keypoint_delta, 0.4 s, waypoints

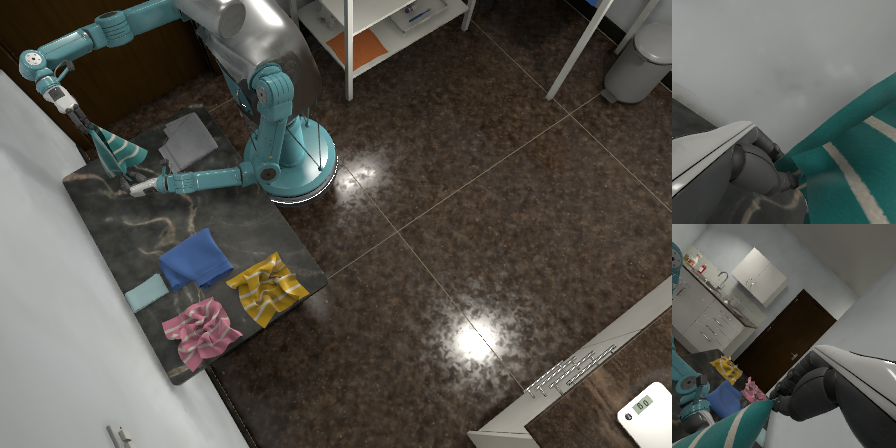R -784 1278 827, 32 86 -39, 54 -50 -67, 0, tips 13 41 124, 22 47 125, 4 48 126. L -776 1527 794, -79 11 60, 60 0 80, 0, tips 15 -38 125, 20 -50 125, 4 -49 126. Base. Camera 2409, -3 93 37, 100 3 0

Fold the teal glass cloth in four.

R500500500498502503503498497t503513496i498492496m501495497 Lt501485496i499509496m500505497
